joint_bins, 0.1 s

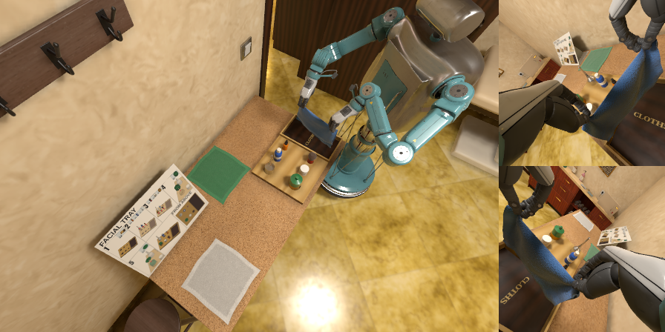R joints 50 17 -39 102 41 -88 10, 506 -54 248, 0 0 -100, 76 65 0, 0, tips 19 43 123, 21 57 126, 5 51 123. L joints 64 29 -70 128 32 -115 92, 417 112 247, 0 0 -100, -96 -28 0, 0, tips 14 -45 122, 22 -54 125, 2 -51 123. Torso joints 390. Base. Camera 993 707 1223, -12 -45 -89, -97 25 1

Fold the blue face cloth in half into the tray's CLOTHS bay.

128 127 126 120 132 134 117 0 128 128 128 128 128 128 128 128 128 133 126 117 125 131 128 144 0 128 128 128 128 128 128 128 128 128 128 128 128 128
